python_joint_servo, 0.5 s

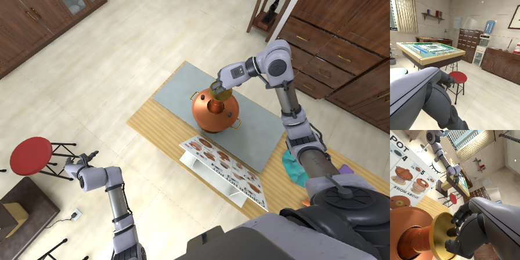R joints 19 36 120 79 -93 -62, 490 -265 341, 36 11 -92, -2 99 11, 37, tips 15 21 124, 23 72 125, 5 73 125, -12 42 60, -27 38 56. L joints -4 10 97 -35 -57 116, 507 427 169, 69 -2 -72, -6 -100 -3, 96, tips 15 12 123, 26 -105 124, 5 -106 125, -16 -106 122, -40 -102 103. Torso joints 564. Base. Camera 208 -21 869, 29 -12 -95, -40 -92 0
right.servo_j([0.329, 0.620, 2.086, 1.377, -1.626, -1.080])
right.gripper.move(0.037)
right.move_thumb(0.015, 0.021, 0.124)
right.move_index(0.023, 0.072, 0.125)
right.move_middle(0.005, 0.073, 0.125)
right.move_ring(-0.012, 0.042, 0.060)
right.move_little(-0.027, 0.038, 0.056)
left.servo_j([-0.070, 0.182, 1.691, -0.612, -0.991, 2.020])
left.gripper.move(0.096)
left.move_thumb(0.015, 0.012, 0.123)
left.move_index(0.026, -0.105, 0.124)
left.move_middle(0.005, -0.106, 0.125)
left.move_ring(-0.016, -0.106, 0.122)
left.move_little(-0.040, -0.102, 0.103)
torso.move(0.564)
base.move(0.000, 0.000, 0.000)

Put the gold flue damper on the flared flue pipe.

right.servo_j([0.384, 0.706, 2.101, 1.456, -1.617, -1.006])
right.gripper.move(0.038)
right.move_thumb(0.015, 0.020, 0.124)
right.move_index(0.023, 0.073, 0.125)
right.move_middle(0.005, 0.074, 0.125)
right.move_ring(-0.012, 0.040, 0.065)
right.move_little(-0.027, 0.037, 0.059)
